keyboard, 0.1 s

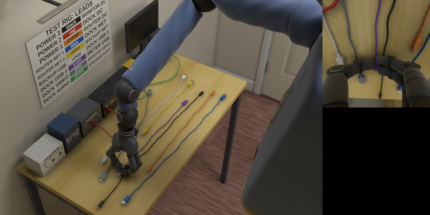R -145 1361 1066, -11 98 -17, 84 -1 -55, 5, tips 0 -17 159, 15 8 161, -15 15 160. Base. Camera 1370, 0 69 72, 100 0 0

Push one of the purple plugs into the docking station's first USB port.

> r6 x5 index 0 -1 0 middle 0 -1 -1
